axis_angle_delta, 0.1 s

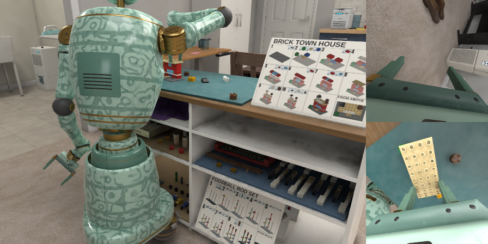R 478 -154 904, 1 -1 -100, 78 -62 2, 56. L 17 392 362, -43 63 -64, -5 70 72, 110. Base. Camera -1088 -561 1148, 91 21 -36, 22 -97 -1

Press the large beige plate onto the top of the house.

right position: 0.0 -0.3 -0.5; rotation: -0.77 0.56 -0.29 0.1; gripper: 4.7
left position: 0.0 0.0 0.0
base: 0.0 0.0 0.0
